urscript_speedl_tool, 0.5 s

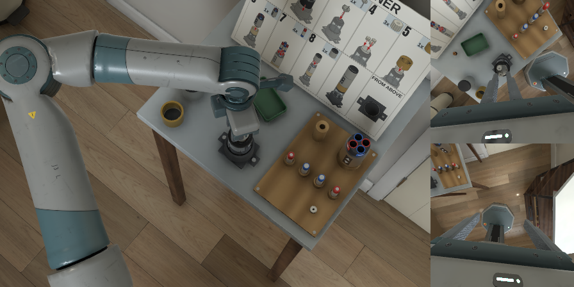R 243 922 -27, 0 100 0, 50 0 -87, 128. L 34 1124 428, 1 100 0, 28 0 -96, 23. Camera 1253, 0 94 33, 100 1 0

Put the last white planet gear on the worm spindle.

speedl(in_tool([0.000, 0.000, 0.000, 0.00, 0.00, 0.00]), a=5) # right
rq_move(0) # right
speedl(in_tool([0.093, 0.152, 0.039, 0.02, -0.01, -0.59]), a=5) # left
rq_move(195) # left
